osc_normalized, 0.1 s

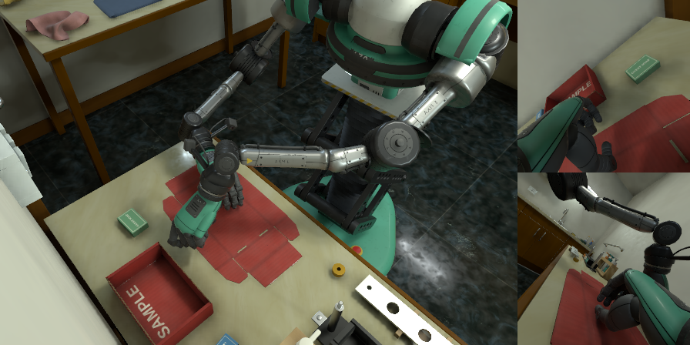R 526 -44 18, 19 62 -76, 22 73 65, 6, tips 17 40 122, 21 60 126, 4 60 125, -12 61 122, -28 63 109. L 657 -38 19, -7 1 -100, -100 6 7, 22, tips 16 -21 106, 17 -73 108, 6 -43 74, -10 -40 66, -21 -39 60. Base. Camera 931 392 794, -49 -44 -75, -68 74 1

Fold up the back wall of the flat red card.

[0.000, 0.000, 0.000, 0.000, 0.000, 0.000, 0.13, -0.002, -0.018, -0.005, 0.000, 0.000, 0.000, 0.000, 0.000, 0.000, 0.000, 0.000, 0.000, 0.000, 0.000, 0.000, 0.000, 0.000, 0.000, 0.000, 0.000, 0.000, 0.54, 0.000, 0.000, 0.000, 0.000, 0.000, 0.000, 0.000, 0.000, 0.000, 0.000, 0.000, 0.000, 0.000, 0.000, 0.000, 0.000, 0.000, 0.000]
